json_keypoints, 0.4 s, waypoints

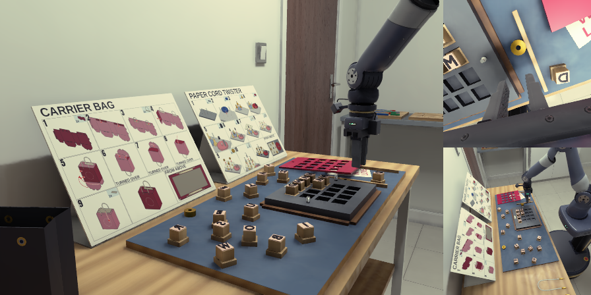R 400 -247 87, 0 1 -100, -13 -99 -1, 28. Base. Camera 155 784 337, 54 -82 -20, -84 -55 -1
{"arm": {"points": [400.0, -248.6, 206.9, 402.7, -223.8, 87.2, 396.6, -271.2, 86.7]}, "base": [0.0, 0.0, 0.000]}

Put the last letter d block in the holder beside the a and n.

{"arm": {"points": [362.8, -316.4, 190.1, 367.4, -291.9, 70.3, 357.7, -338.7, 69.9]}, "base": [-0.1, 0.1, 0.000]}
